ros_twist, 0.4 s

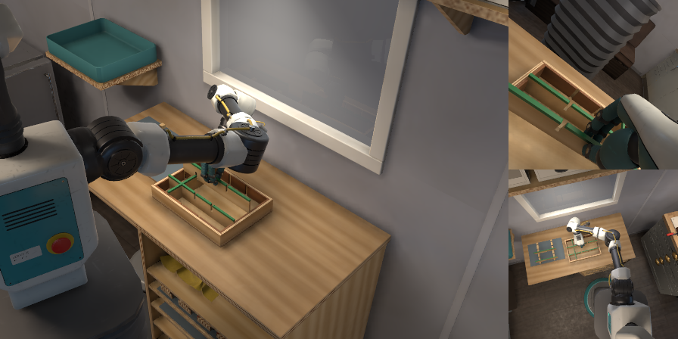R 262 -538 939, -1 4 -100, -27 96 4, 1, tips 14 40 125, 23 56 125, 6 56 125, -10 43 56, -22 42 51. Base. Camera -864 50 1974, 66 -42 -62, -52 -86 3

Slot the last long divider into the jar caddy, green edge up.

twist: {linear: {x: 0.001, y: -0.001, z: -0.010}, angular: {x: 0.00, y: 0.00, z: -0.01}}
gripper: {position: 0.000}
thumb: {thumb_x: 0.000, thumb_y: 0.000, thumb_z: 0.000}
index: {index_x: 0.000, index_y: 0.000, index_z: 0.000}
middle: {middle_x: 0.000, middle_y: 0.000, middle_z: 0.000}
ring: {ring_x: 0.000, ring_y: 0.000, ring_z: 0.000}
little: {little_x: 0.000, little_y: 0.000, little_z: 0.000}
cmd_vel: {linear: {x: 0.000, y: 0.000}, angular: {z: 0.000}}
